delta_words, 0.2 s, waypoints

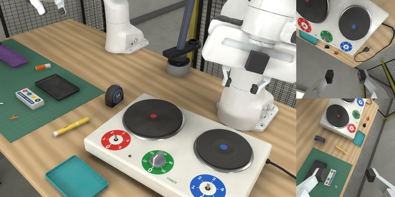R -269 264 808, 39 82 -41, -27 -32 -91, 80. L 199 330 523, -23 96 -17, 96 20 -18, 48. Camera 622, 0 57 82, 100 0 0

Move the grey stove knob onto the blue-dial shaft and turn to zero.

R right 0 L left 24 down 15 near 1 tipaway 5 ccw 16 tipleft 1 close 15
